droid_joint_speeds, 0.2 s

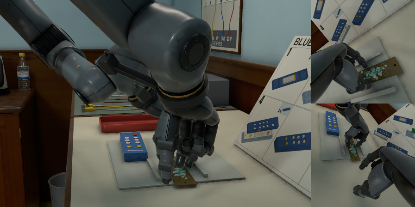R joints 9 96 -43 125 97 -24 -18, 422 -300 75, -10 11 -99, 74 68 0, 27, tips 17 16 124, 26 76 125, 6 43 75, -13 40 66. L joints 41 5 -78 83 3 -86 93, 482 -138 24, 0 1 -100, -100 -10 0, 17, tips 17 -23 124, 26 -70 125, 6 -44 75, -13 -40 67. Torso joints 709. Camera 230 -805 275, 29 94 -19, 95 -30 0

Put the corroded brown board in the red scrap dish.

[0.00, -0.01, 0.00, -0.01, 0.01, -0.01, -0.01, 0.72, 0.000, 0.000, 0.000, 0.000, 0.000, 0.000, 0.000, 0.000, 0.000, 0.000, 0.000, 0.000, 0.01, 0.00, -0.04, -0.05, 0.01, 0.08, 0.00, 0.82, 0.000, 0.000, 0.000, 0.000, 0.000, 0.000, 0.000, 0.000, 0.000, 0.000, 0.000, 0.000, 0.001]
